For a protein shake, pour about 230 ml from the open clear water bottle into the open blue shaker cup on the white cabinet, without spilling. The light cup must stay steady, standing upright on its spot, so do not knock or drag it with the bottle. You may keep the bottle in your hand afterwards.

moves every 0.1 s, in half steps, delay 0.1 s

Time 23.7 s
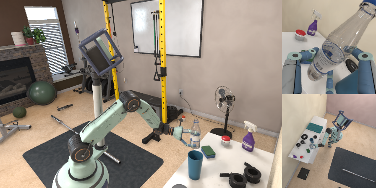C522 R579686494594518472472497404077t500463646i542528648m457529648e477606480

hold
hold
hold
hold
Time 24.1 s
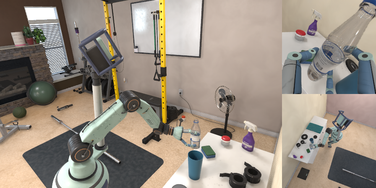C522 R579686494594518472472497404077t500463646i542528648m457529648e477606480

hold
hold
hold
hold
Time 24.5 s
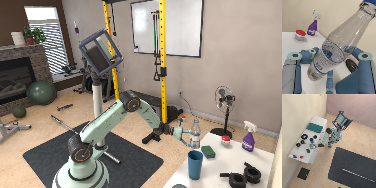C522 R579686494594518472472497404077t500463646i542528648m457529648e477606480

hold
hold
hold
hold
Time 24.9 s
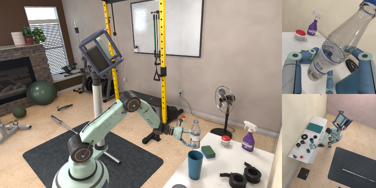C522 R579686494594518472472497404077t500463646i542528648m457529648e477606480

hold
hold
hold
hold
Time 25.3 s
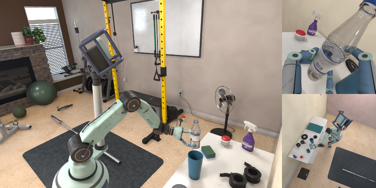C522 R579686494594518472472497404077t500463646i542528648m457529648e477606480

hold
hold
hold
hold
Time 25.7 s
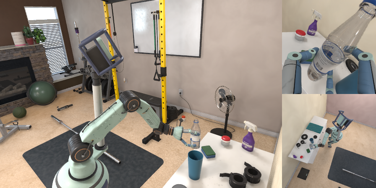C522 R579686494594518472472497404077t500463646i542528648m457529648e477606480

done
